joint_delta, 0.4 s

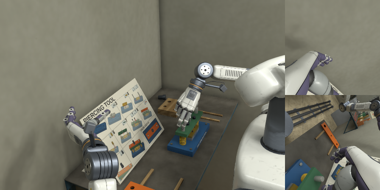R joints 54 91 -43 116 124 -71 -78, 421 -342 984, 33 1 -94, -8 100 -2, 68, tips 15 5 124, 24 88 125, 6 89 125, -10 41 66, -21 39 60. L joints 46 26 -24 120 36 -49 113, 586 46 1196, 28 -95 13, -96 -28 2, 96, tips 15 12 123, 21 -106 124, 4 -106 125, -13 -107 122, -28 -104 102. Torso joints 616. Base. Camera 43 628 1632, 46 -77 -45, -87 -48 -6

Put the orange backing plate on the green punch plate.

R543321497567357459772499t500499500i500500500m500500500r500500500l500500500 L499500500500500501500500
